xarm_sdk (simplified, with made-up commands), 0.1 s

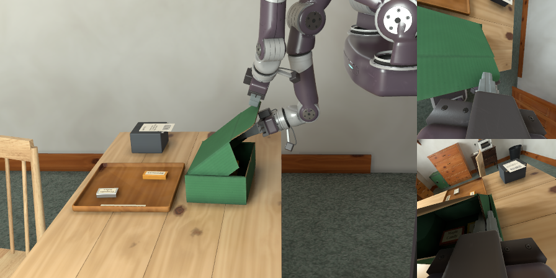R 452 -117 903, 93 -5 -37, -10 -99 -12, 7. L 405 -54 1030, 22 -55 -81, -24 -83 50, 0. Base. Camera 372 1487 1520, 10 -93 -36, -99 -9 -5
right.set_servo_cartesian([451.7, -117.1, 903.0, -161.1, -67.3, -23.5])
right.set_gripper_position(63)
left.set_servo_cartesian([404.8, -54.3, 1029.7, 148.4, -18.0, -5.1])
left.set_gripper_position(0)
base.move(0.0, 0.0, 0.0)

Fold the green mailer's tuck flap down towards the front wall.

right.set_servo_cartesian([439.9, -117.7, 899.7, -163.7, -67.0, -23.6])
right.set_gripper_position(199)
left.set_servo_cartesian([404.5, -53.9, 1029.8, 148.4, -17.9, -5.1])
left.set_gripper_position(4)
base.move(0.2, 0.2, 0.0)
